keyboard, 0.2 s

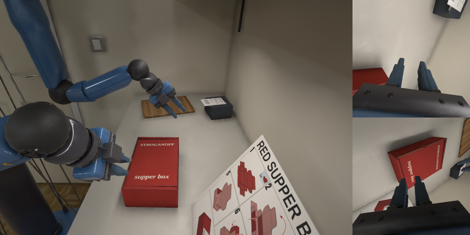R -133 335 338, 27 82 51, -2 -52 85, 20. L 6 376 680, 63 78 6, 77 -63 13, 33. Base. Camera 518, 0 51 86, 100 1 0

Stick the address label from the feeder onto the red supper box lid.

R> d22 r3 w11 k6 q12 l5 L> d19 f1 w43 i3 q6 l7
